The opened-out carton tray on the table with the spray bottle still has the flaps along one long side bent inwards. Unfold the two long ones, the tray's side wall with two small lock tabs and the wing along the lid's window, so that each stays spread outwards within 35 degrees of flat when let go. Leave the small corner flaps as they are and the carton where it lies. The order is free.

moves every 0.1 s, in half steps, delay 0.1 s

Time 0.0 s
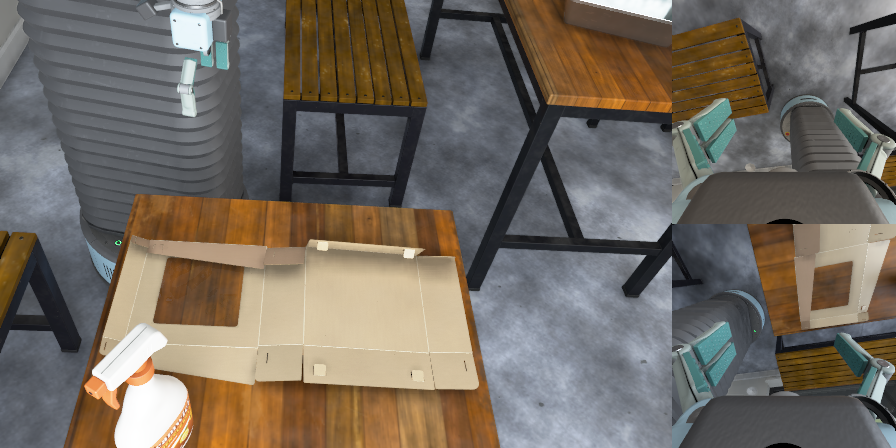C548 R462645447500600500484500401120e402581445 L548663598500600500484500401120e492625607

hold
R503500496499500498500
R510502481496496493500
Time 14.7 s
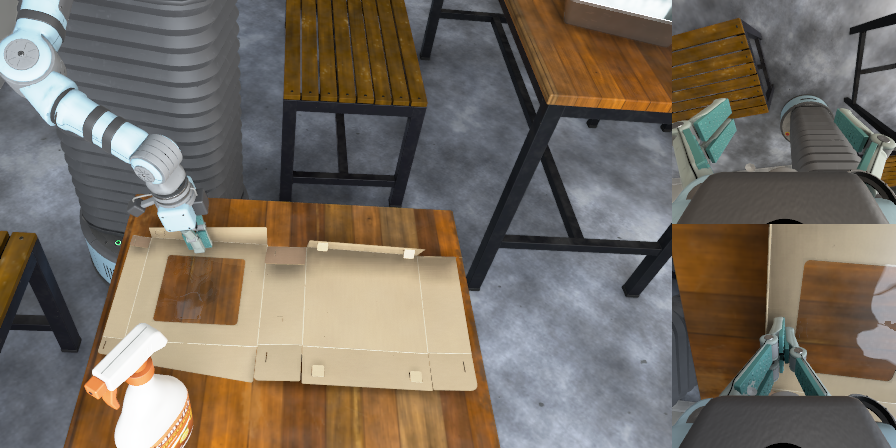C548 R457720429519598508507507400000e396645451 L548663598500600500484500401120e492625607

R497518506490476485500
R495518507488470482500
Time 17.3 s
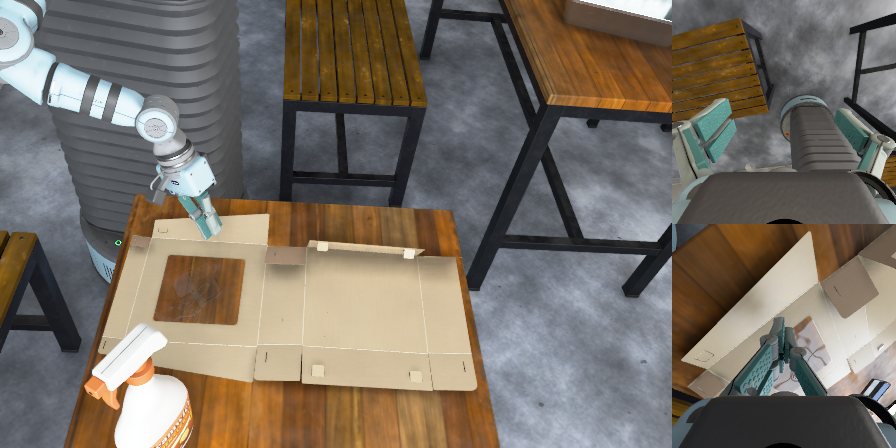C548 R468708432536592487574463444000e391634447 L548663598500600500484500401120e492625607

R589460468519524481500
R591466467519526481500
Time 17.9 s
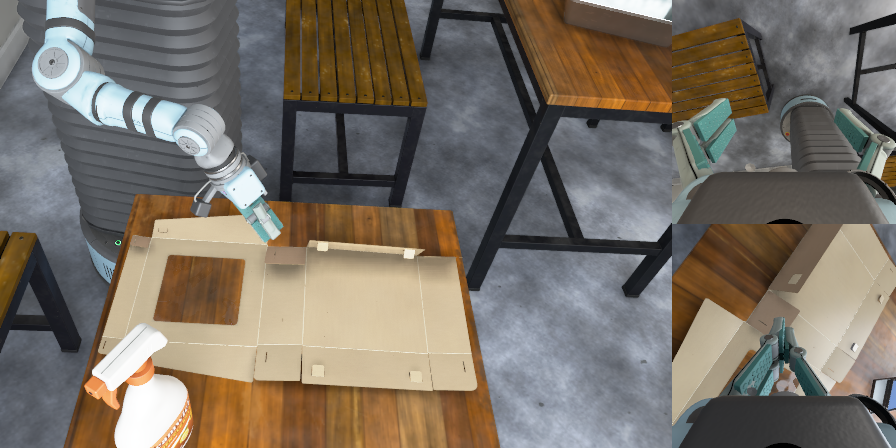C548 R496699422551586496549468419000e414648453 L548663598500600500484500401120e492625607

R579492474514522483500
R559494479509518488500
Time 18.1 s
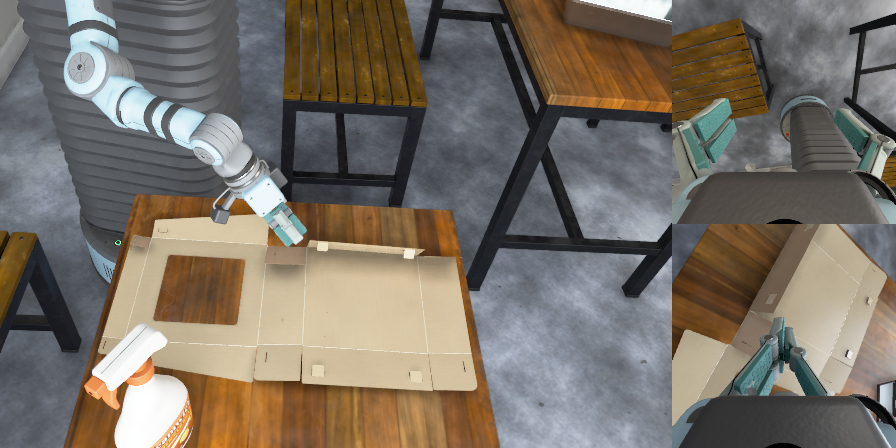C548 R505698419556583498540471413000e424648456 L548663598500600500485500401120e491625607

R532496487503510494500
R511500494
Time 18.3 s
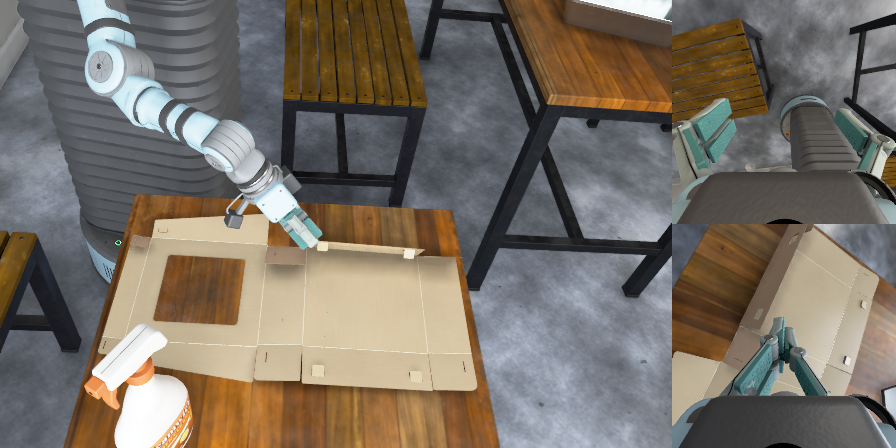C548 R509697418558582497536472411000e429647457 L548664598500600500484500401120e492625607

hold
hold
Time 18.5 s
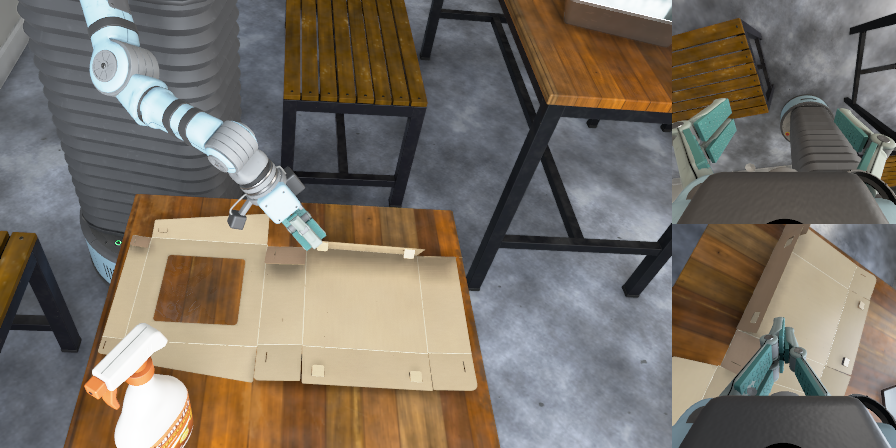C548 R509697418558582497536471411000e429647457 L548663598500600500484500401120e492625607

R499500498500502500500
R500500500
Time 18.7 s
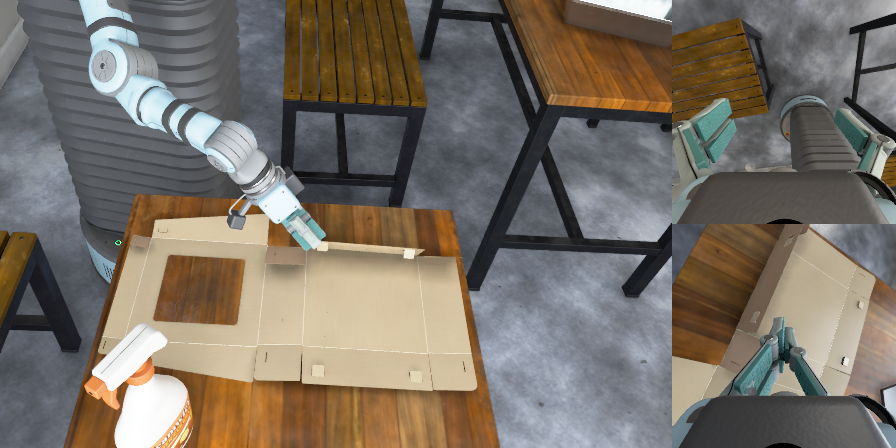C548 R509697417558582496535471411000e429647457 L548663598500600500484500401120e492625607

hold
L498504501
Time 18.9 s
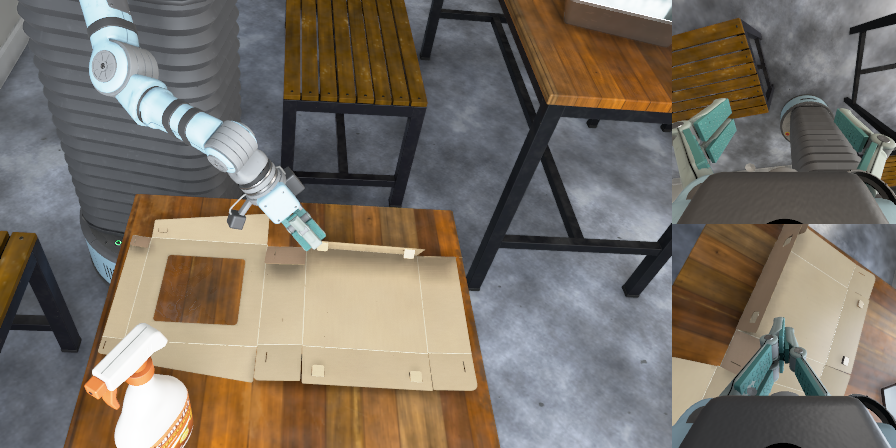C548 R509697417558582496535471411000e429647457 L548663598500600500484500401120e492625607

Re496508497 L498510501e500510500
Re495514496 L500514500e500516500
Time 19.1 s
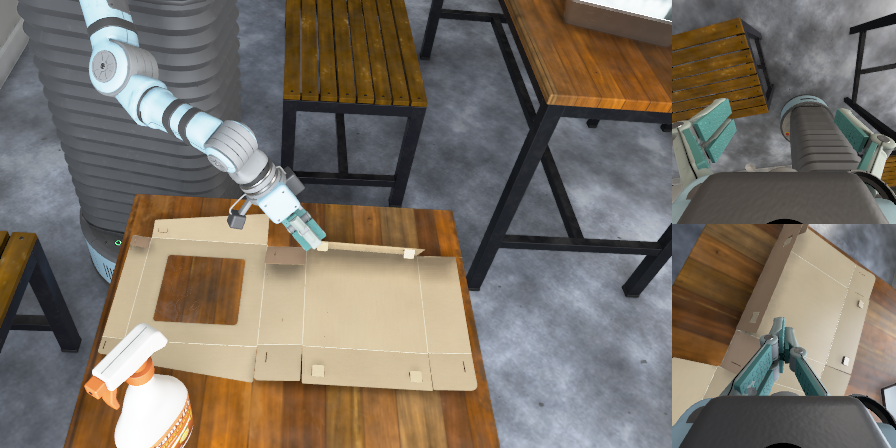C548 R509697417558582496535471411000e428648457 L548664598500600500484500401120e491626607

Re494518494 L500518500e500520500
Re494516492 L500522500e500522500
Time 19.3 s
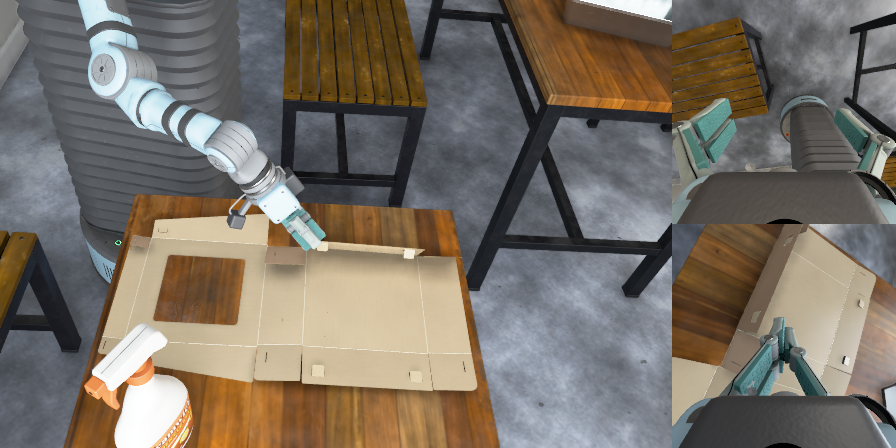C548 R509697418558582496535471411000e428650456 L548666598500600500484500401120e492628607

R499498498e494520492 L500528500e500528500
Re495522491 L500530500e500532500
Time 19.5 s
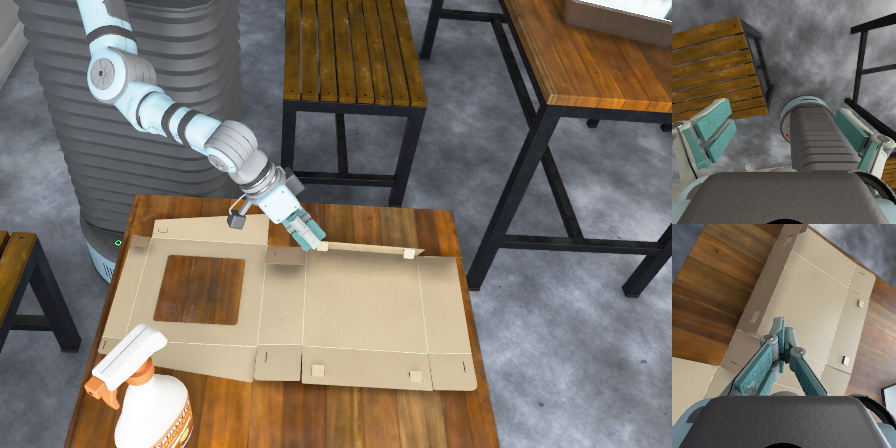C548 R509697417558582496535471411000e427652456 L548669598500600500484500401120e491630607

R500498500e495524491 L500534500e500536500
Re497526490 L500536500e500536500
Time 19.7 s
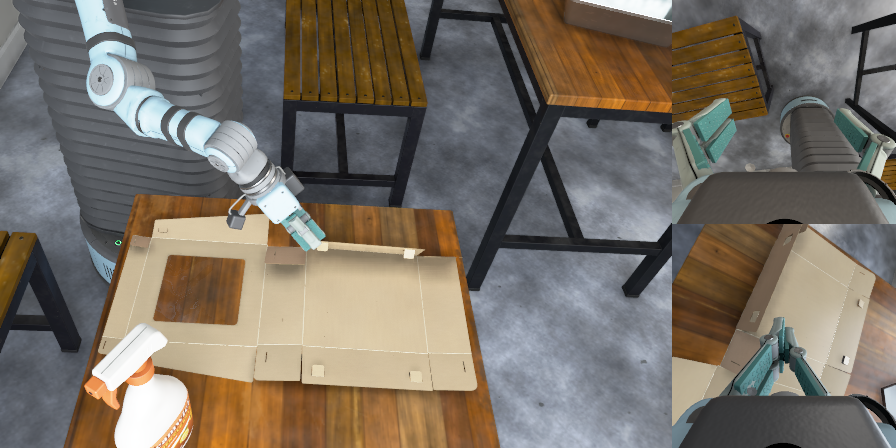C548 R509697417558582496535471411000e427654455 L548673598500600500484500401120e491634607

Re497528490 L500540500e500540500
Re499528489 L500540500e500544500
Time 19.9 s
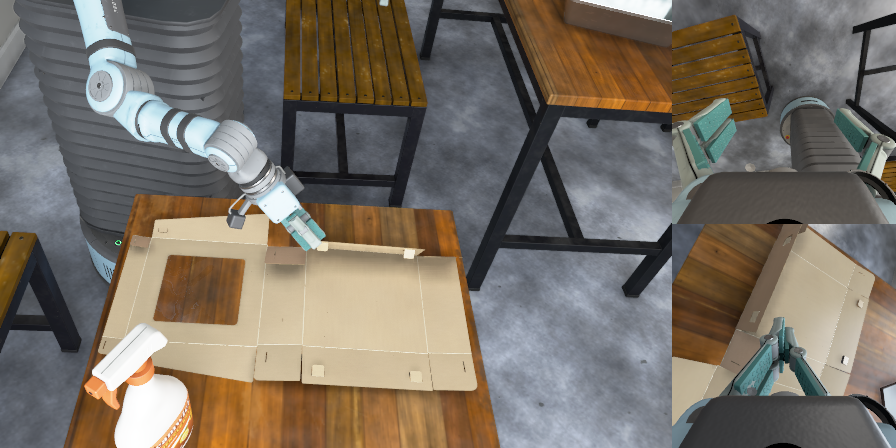C548 R509697417558582496535471411000e426657454 L548677598500600500484500401120e492638607

Re500528491 L498542501e500544500
Re500528491 L498546501e500546500
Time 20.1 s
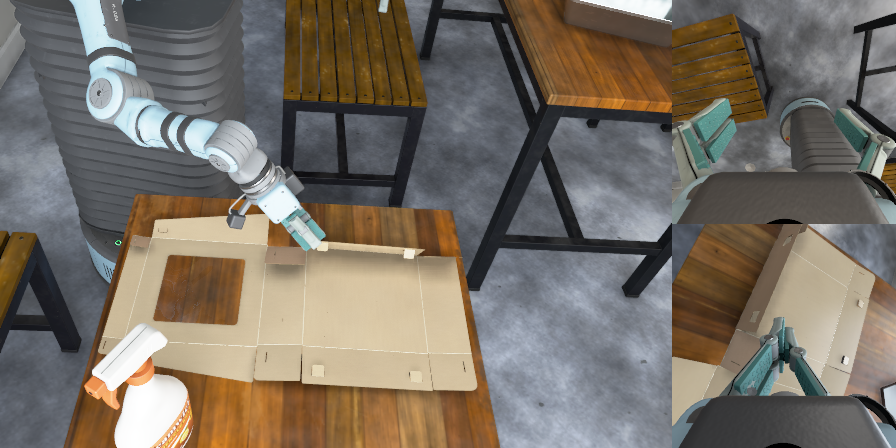C548 R509697417558582496535471411000e426660453 L548681598500600500484500401120e491643607

Re502528492 L501546502e500544500
Re502528492 L501548502e500546500
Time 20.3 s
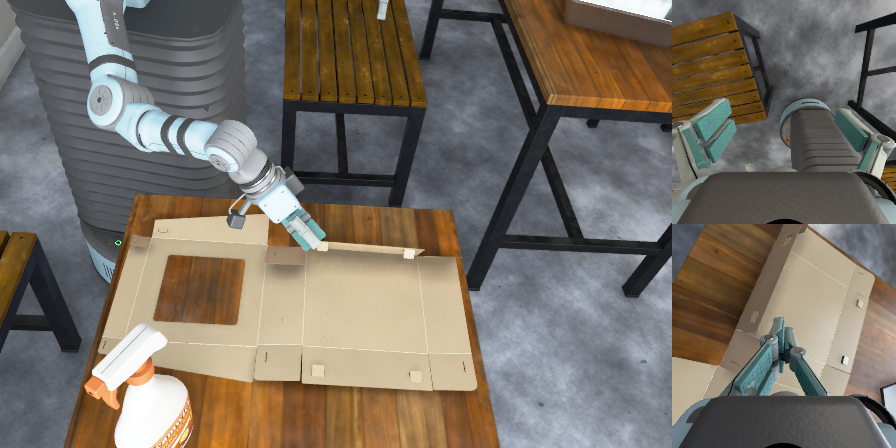C548 R509697417558582496535471411000e426663452 L548686598500600500484500401120e491647607

Re505528493 L500546500e500546500
Re506528494 L500546500e500546500
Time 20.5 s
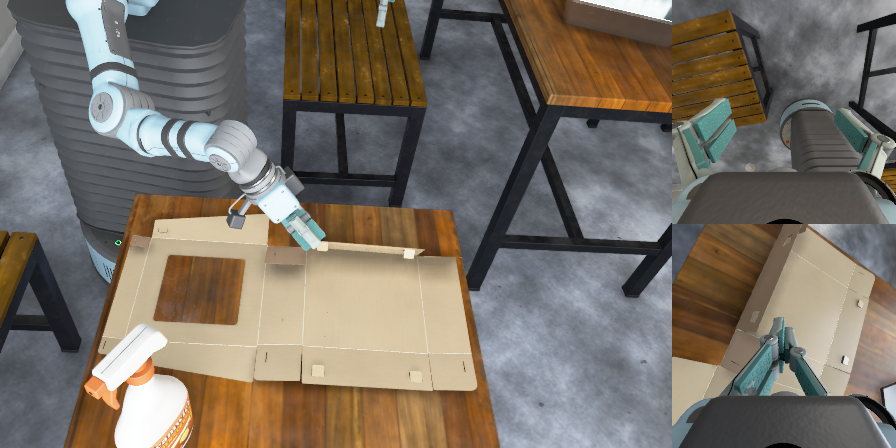C548 R509697417558582496535471411000e427666451 L548691598500600500484500401120e491652607

Re508528494 L500544500e500544500
Re509528495 L500542500e500544500
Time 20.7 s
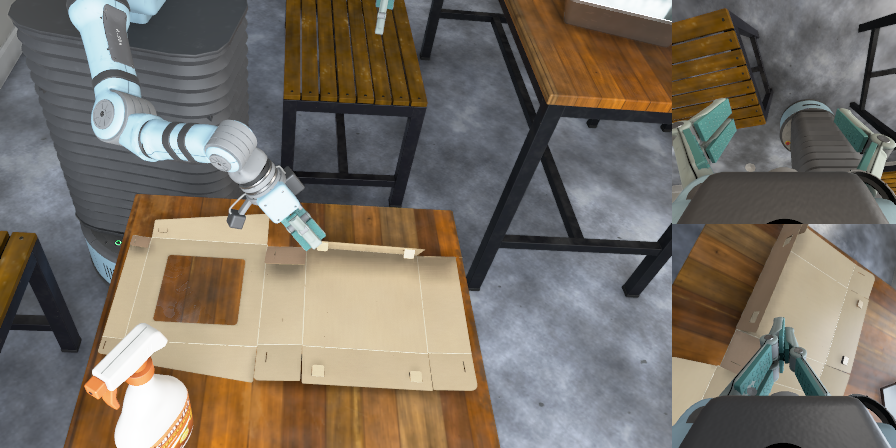C548 R509697417558582496535471411000e427669450 L548696598500600500484500401120e491657607

Re509528495 L498538501e500544500
Re510526497 L498536501e500542500
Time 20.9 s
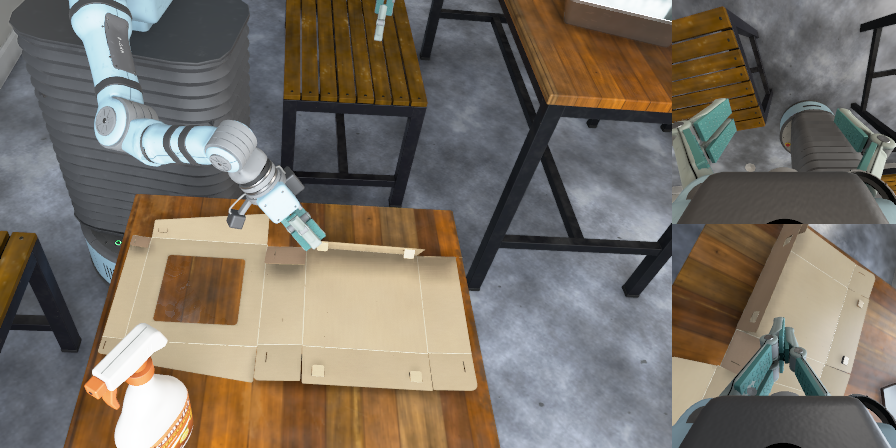C548 R509697417558582496535471411000e428672450 L548700598500600500484500401120e491661607

Re510522497 L500534500e500536500
Re508518498 L500530500e500528500
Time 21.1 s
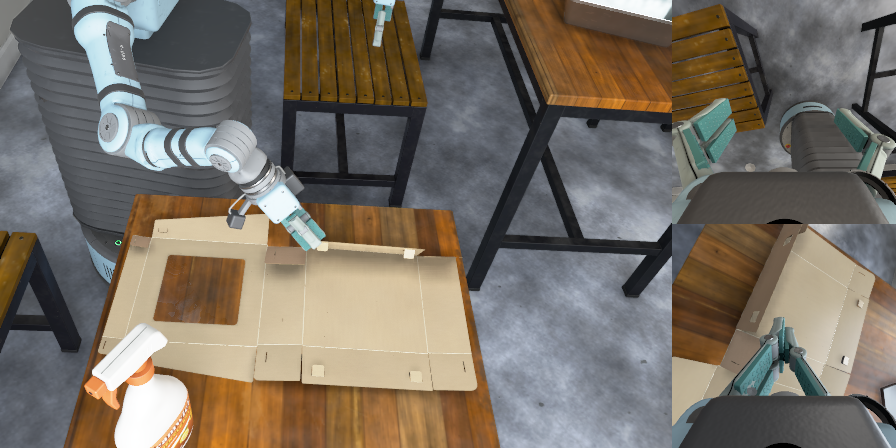C548 R509697417558582496535471411000e429674450 L548704598500600500484500401120e492665607

R501502502e508516498 L500526500e500526500
Re506514499 L500522500e500522500
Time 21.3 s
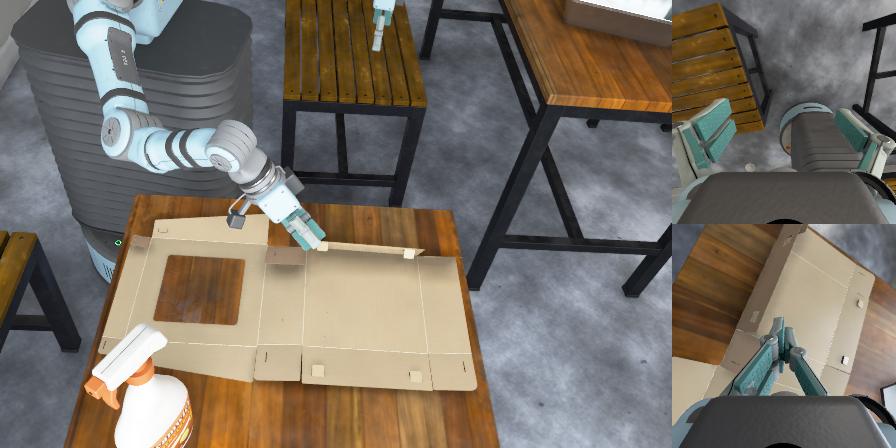C548 R509697417558582496535471411000e430676449 L548706598500600500484500401120e492668607

L500518500e500518500
L500514500e500514500
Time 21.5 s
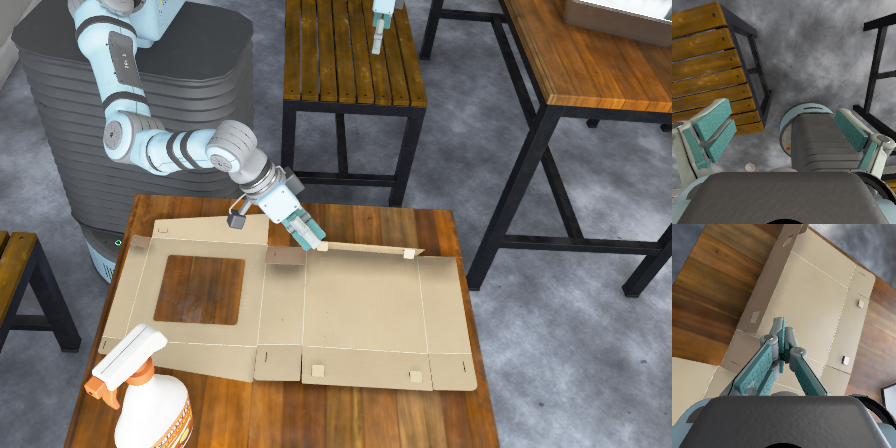C548 R509697417558582496535471411000e431677449 L548708598500600500484500401120e492670607

R500502500
hold
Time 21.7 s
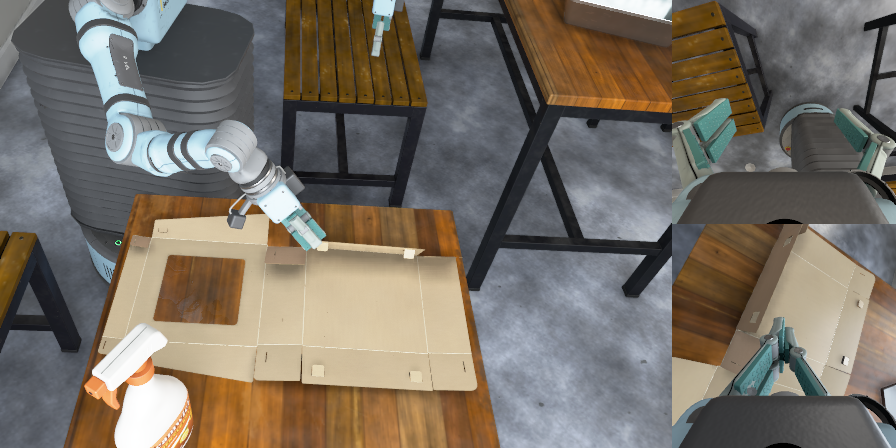C548 R509697417558582496535471411000e431678449 L548709598500600500484500401120e492671607

R500500500
hold
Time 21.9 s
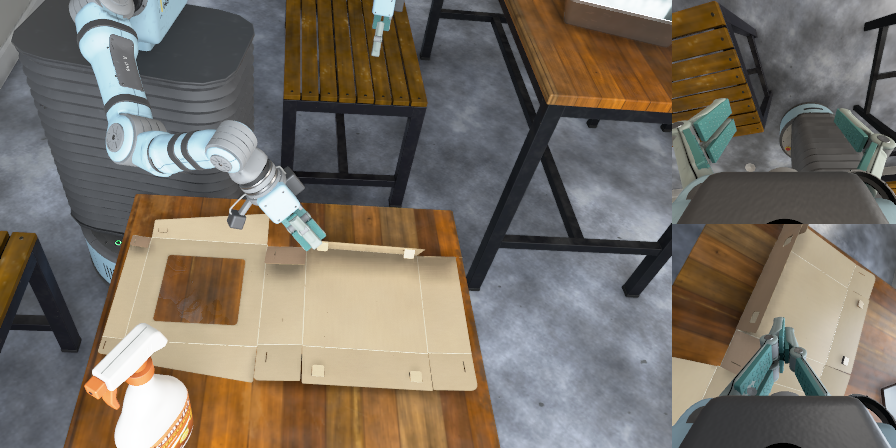C548 R509697417558582496535471411000e431677449 L548709598500600500484500401120e492670607

hold
R512510501506502499500
R523520501512504496500
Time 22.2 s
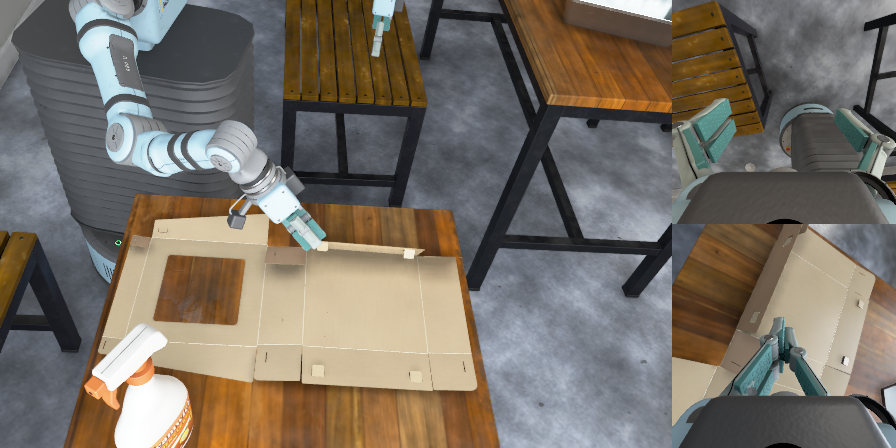C548 R510698417558582497534473410000e432677450 L548709598500600500484500401120e492670607

R537530501518508495500
R545534499520510496500
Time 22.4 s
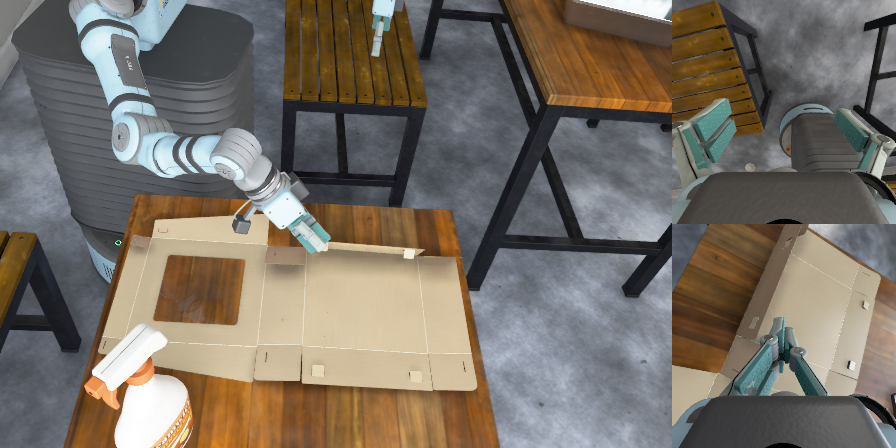C548 R514702417559580502531479407000e435677451 L548709598500600500484500401120e492671607

R547538499522512495500
R547540502520510494500
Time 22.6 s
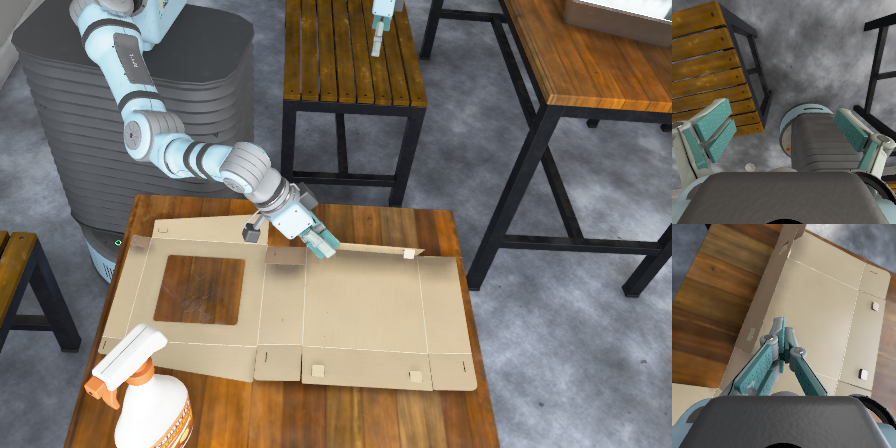C548 R518705417560579506529485405000e441675453 L548709598500600500484500401120e492671607

R540544506513508495500
R533546507508506498500
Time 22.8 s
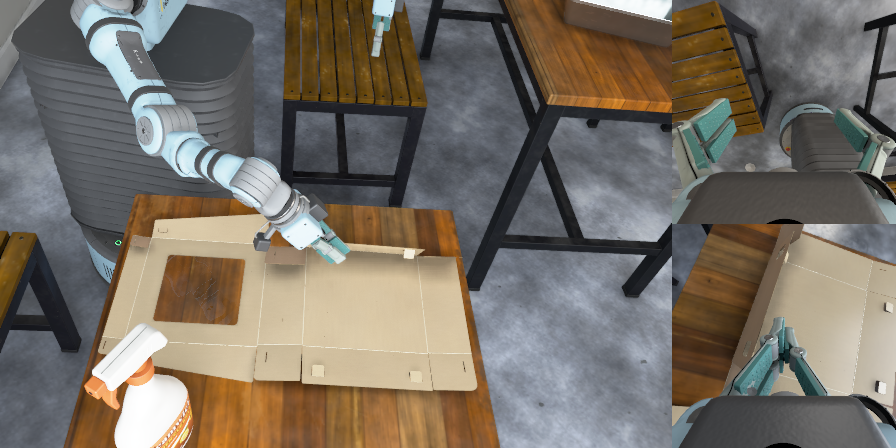C548 R522709418562578509526491404000e445673455 L548709598500600500484500401120e492671607

R524542507504506500500
R517532507
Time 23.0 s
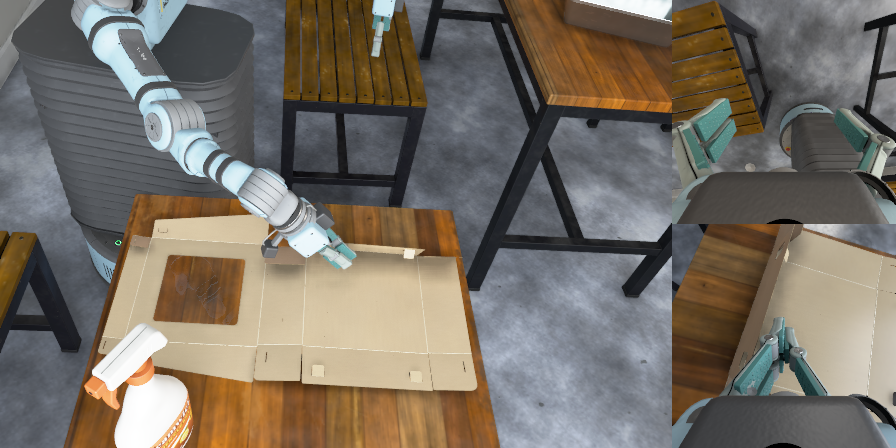C548 R525713419562578510525493403000e448672457 L548709598500600500484500401120e492671607

R508518502
R503506501
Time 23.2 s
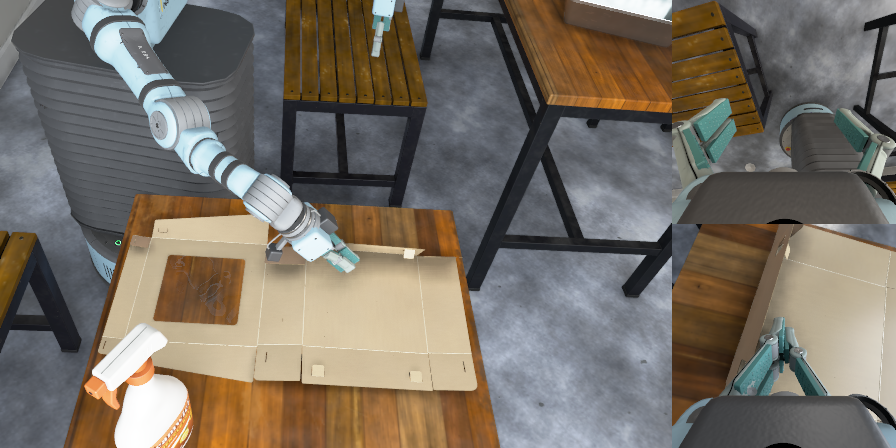C548 R526716419562578510524493403000e449672458 L548709598500600500484500401120e492671607

hold
hold
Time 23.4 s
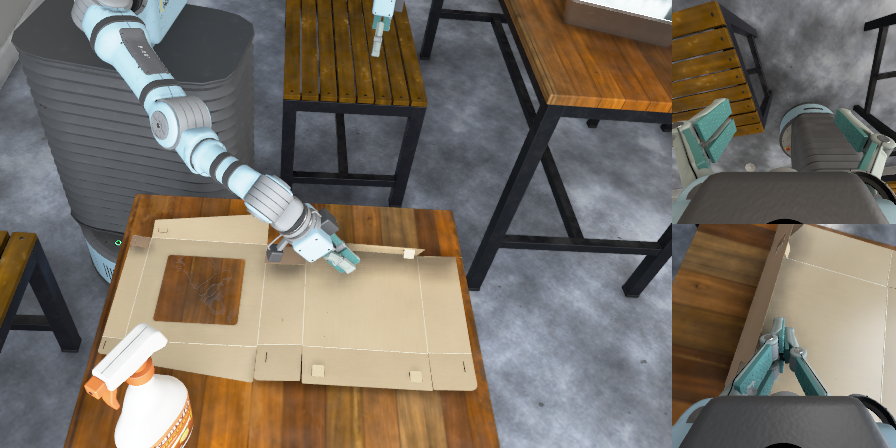C548 R526716419562578509524493403000e449672458 L548709598500600500484500401120e492671607

R500516500
R500530500499498498500
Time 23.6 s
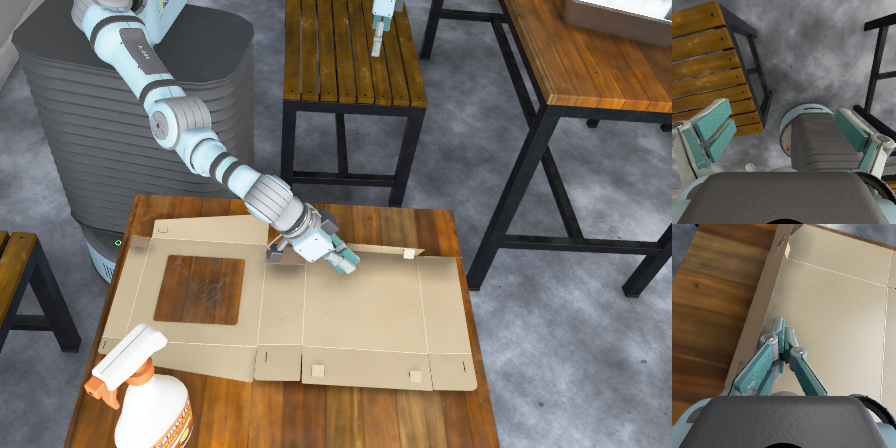C548 R526717419562578509524492403000e449672458 L548709598500600500484500401120e492671607

R499530503492488498500
R497524504485476497500
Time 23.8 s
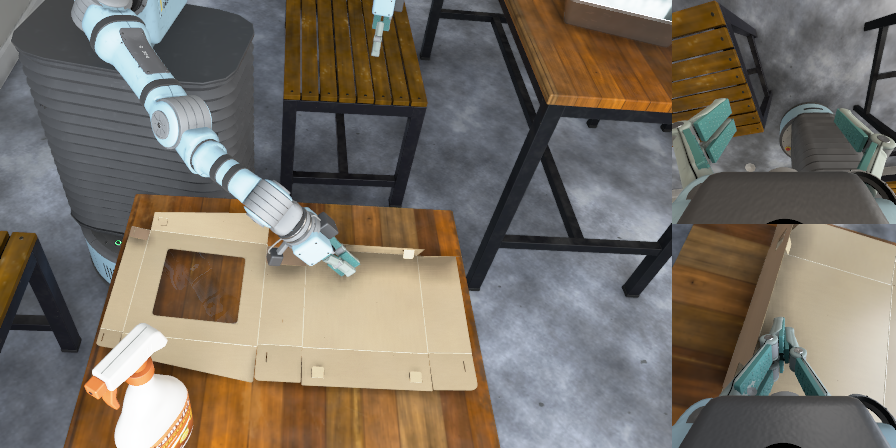C548 R526718420564577509526490404000e449672458 L548709598500600500484500401120e492671607

R498524505480470497500
R498524505480470497500
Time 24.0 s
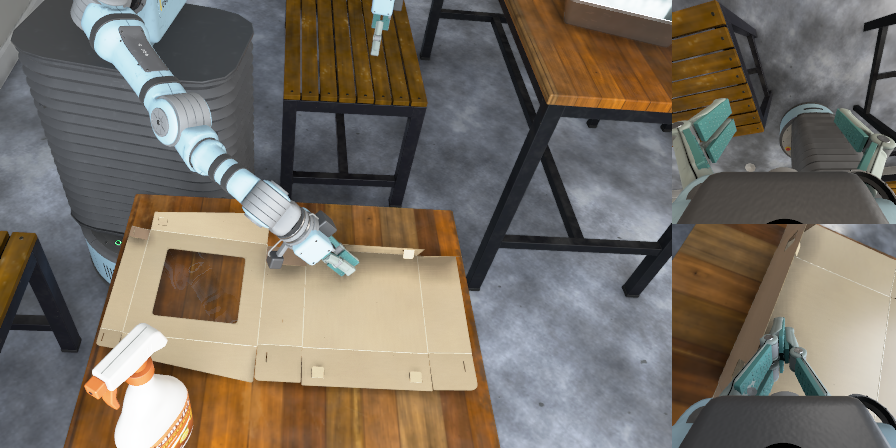C548 R526718420564576510536482408000e449672458 L547709599500600500484500401120e492671607

R497524506480470497500
R498524505479474500500
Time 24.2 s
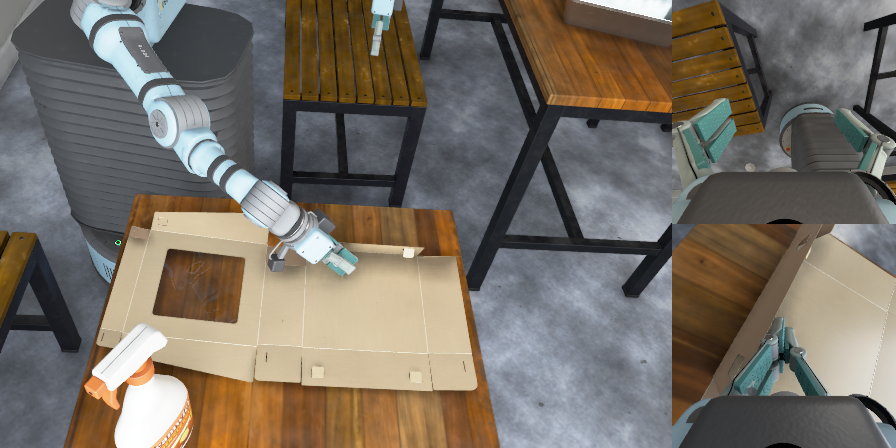C548 R526718421565575511544475414000e448674458 L547709599500600500484500401120e492671607

R500526504479490507500 L503502496
R502526504478510514500
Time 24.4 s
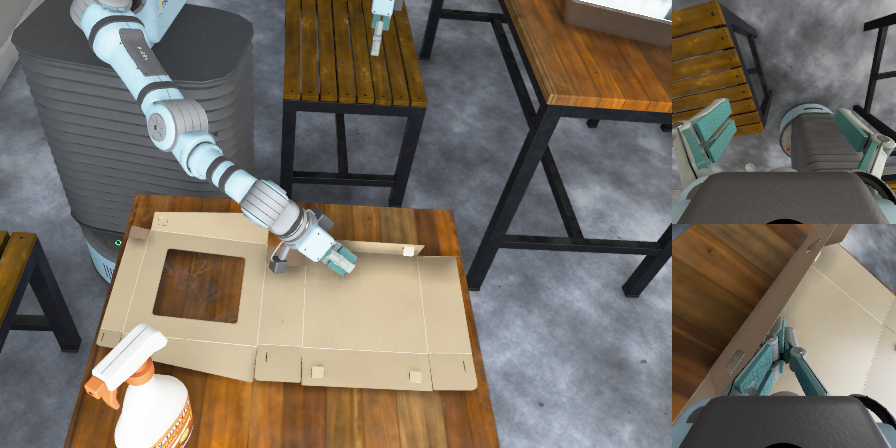C548 R526718422563577508549469419000e447677458 L547709599500600500484500401120e492671607

R504526503476522515500
R506526503477526512500
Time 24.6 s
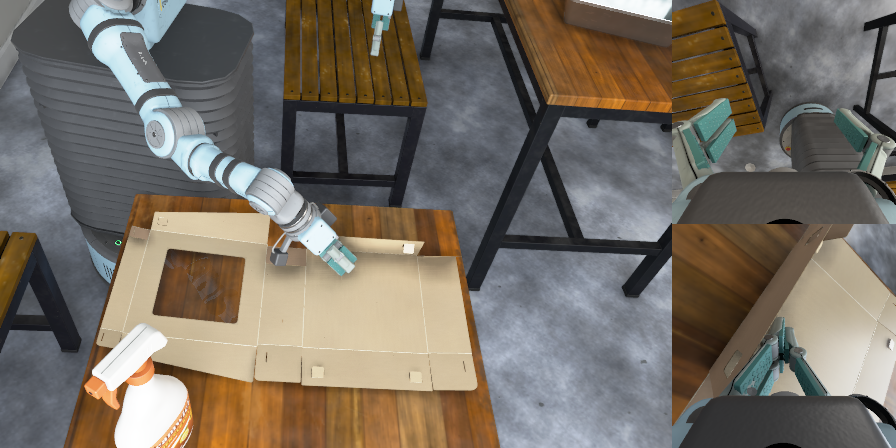C548 R526719422559580496544463418000e445683460 L547709599500600500484500401120e492671607

R507526505478526510500
R507526505479528507500
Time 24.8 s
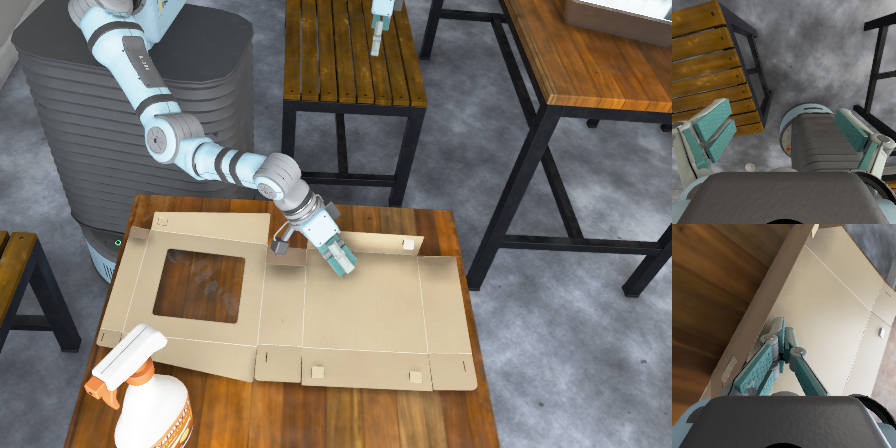C548 R526719422555581482537457418000e445687462 L547709599500600500484500401120e492671607

R507526505480528504500 L503502496
R507526505479528502500
